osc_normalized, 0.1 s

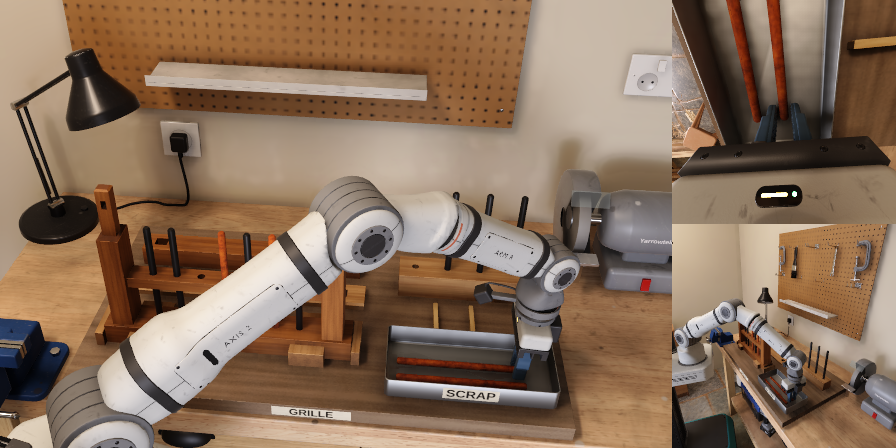R 524 -477 48, -1 6 -100, 97 23 0, 18. Camera -455 -477 1001, 77 26 -58, 32 -95 1

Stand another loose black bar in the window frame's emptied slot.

[0.001, 0.000, 0.024, 0.000, 0.000, 0.000, 0.52]
